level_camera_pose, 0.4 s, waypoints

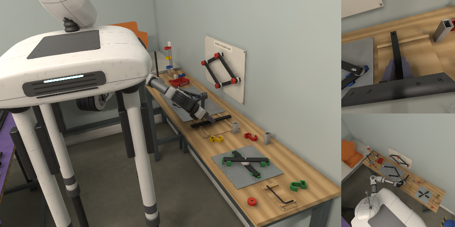R 147 696 1221, 68 69 24, 34 -1 -94, 19. Base. Camera 723, -4 47 88, 100 9 0
R537674555568569524534499406019 B500500500

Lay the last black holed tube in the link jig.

R533662563566569528540499408000
